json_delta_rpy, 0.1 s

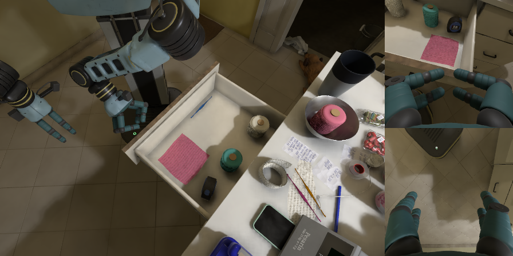R 373 -201 150, 0 0 -100, 71 71 0, 112, tips 19 -66 131, 19 66 131, -19 66 131, -19 -66 131. L 401 69 132, 48 52 -71, 83 -54 16, 13, tips 19 15 109, 19 -15 109, -19 -15 109, -19 15 109. Camera 708 225 726, -44 2 -90, 7 100 -1

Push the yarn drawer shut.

{"left": {"position": {"x": -3.0, "y": -6.9, "z": -13.4}, "rotation": {"roll": 1.5, "pitch": 1.7, "yaw": -3.0}}}
